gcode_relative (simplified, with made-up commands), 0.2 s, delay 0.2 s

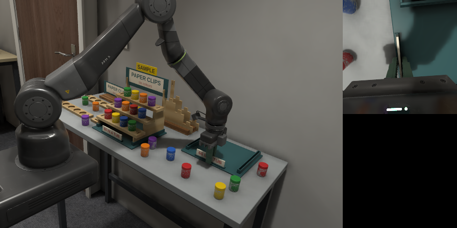R 511 -332 840, 3 -1 -100, 100 2 3, 11. Base. Camera -257 -732 1358, 73 57 -38, 64 -76 9

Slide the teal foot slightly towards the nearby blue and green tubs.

G91 G1 X-4.3 Y-0.3 Z0.1 A0.0 B0.0 C0.0 S0.0
M100 (base) -0.3 0.0 0.0
